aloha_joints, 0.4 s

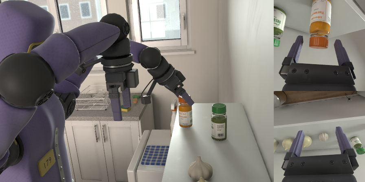R joints 136 11 -96 83 -46 98 -107, 277 23 1584, 0 0 -100, 0 100 0, 68. L joints -20 132 22 108 -88 61 -107, 396 297 1506, 50 28 -82, -50 87 0, 68. Torso joints 762. Camera 457 -526 1809, -24 92 -31, 97 22 -9
[-0.352, 2.309, 0.390, 1.892, -1.533, 1.056, -1.870, 1.00, 2.369, 0.187, -1.681, 1.452, -0.800, 1.710, -1.866, 1.00, 0.762]

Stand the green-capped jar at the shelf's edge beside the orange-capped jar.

[-0.341, 2.308, 0.389, 1.903, -1.532, 1.062, -1.865, 1.00, 2.369, 0.188, -1.681, 1.452, -0.800, 1.710, -1.866, 1.00, 0.762]
